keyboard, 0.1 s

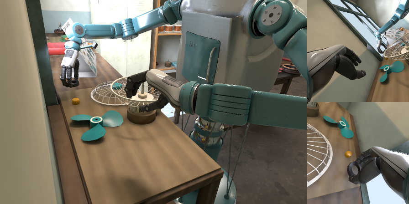R -332 366 858, 0 100 0, -13 0 -99, 48, tips 14 15 125, 22 78 126, 4 78 126. L -21 234 458, -59 72 37, 61 70 -39, 28, tips 15 -25 125, 21 -68 125, 4 -69 125. Base. Camera 440, 3 46 89, 100 -6 0

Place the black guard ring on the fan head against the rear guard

R> d1 r20 s1 q4 x15
